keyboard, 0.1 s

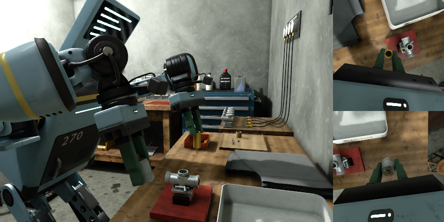R -49 177 369, 27 94 -18, -24 -12 -96, 34. L 85 186 669, 23 93 -28, -76 -1 -65, 21. Base. Camera 376, -1 18 98, 100 3 0

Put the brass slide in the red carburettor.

R> x9 L> a12 f1 s19 e2 x6
